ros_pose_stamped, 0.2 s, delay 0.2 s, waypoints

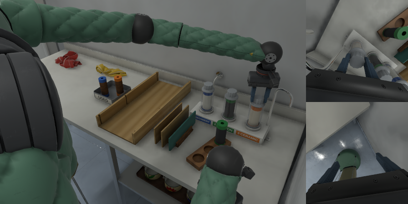R 455 -295 131, 0 0 -100, 0 -100 0, 110. L 940 -70 193, 0 0 -100, -68 73 0, 41. Base. Camera 113 -533 804, 44 69 -58, 82 -57 -6
right_pose: {position: {x: 0.4554, y: -0.2947, z: 0.1311}, orientation: {x: -1.000, y: 0.000, z: 0.001, w: 0.000}}
right_gripper: {position: 0.1100}
left_pose: {position: {x: 0.9403, y: -0.0700, z: 0.1927}, orientation: {x: -0.367, y: 0.930, z: 0.001, w: 0.000}}
left_gripper: {position: 0.0407}
base: {forward: 0.0000, left: 0.0000, turn_left: 0.000}

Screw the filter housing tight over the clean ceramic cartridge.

right_pose: {position: {x: 0.4553, y: -0.2946, z: 0.1311}, orientation: {x: -1.000, y: 0.000, z: 0.000, w: 0.000}}
left_pose: {position: {x: 0.9394, y: -0.0708, z: 0.1925}, orientation: {x: 0.070, y: 0.998, z: 0.002, w: 0.000}}
left_gripper: {position: 0.0311}
base: {forward: -0.0001, left: 0.0001, turn_left: 0.001}
